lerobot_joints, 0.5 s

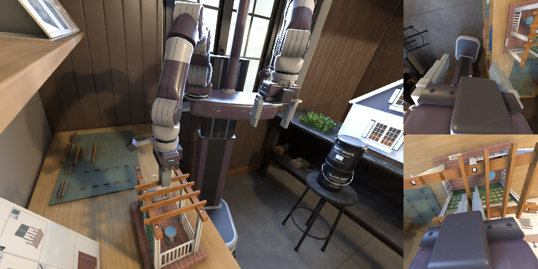R joints 18 36 27 85 0 32 -127, 466 -320 1056, 0 0 -100, 94 33 0, 12. L joints -28 17 13 94 0 56 28, 414 0 1243, 0 0 -100, 0 -100 0, 94. Torso joints 897. Base. Camera 900 -308 1448, -87 17 -46, 14 98 11
{"right_j1.pos": 17.8, "right_j2.pos": 35.9, "right_j3.pos": 26.8, "right_j4.pos": 85.0, "right_j5.pos": -0.1, "right_j6.pos": 32.2, "right_j7.pos": -127.2, "right_grip.pos": 13, "left_j1.pos": -28.1, "left_j2.pos": 16.9, "left_j3.pos": 13.4, "left_j4.pos": 94.1, "left_j5.pos": 0.0, "left_j6.pos": 55.7, "left_j7.pos": 28.1, "left_grip.pos": 100, "t1.pos": 897.0, "forward.pos": 0.0, "left.pos": 0.0, "turn_left.pos": 0.0}

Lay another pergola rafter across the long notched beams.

{"right_j1.pos": 22.6, "right_j2.pos": 27.4, "right_j3.pos": 27.3, "right_j4.pos": 91.8, "right_j5.pos": 0.0, "right_j6.pos": 33.3, "right_j7.pos": -132.1, "right_grip.pos": 13, "left_j1.pos": -28.1, "left_j2.pos": 16.8, "left_j3.pos": 13.4, "left_j4.pos": 94.2, "left_j5.pos": -0.1, "left_j6.pos": 55.6, "left_j7.pos": 28.1, "left_grip.pos": 100, "t1.pos": 897.0, "forward.pos": 0.2, "left.pos": 0.1, "turn_left.pos": 0.0}
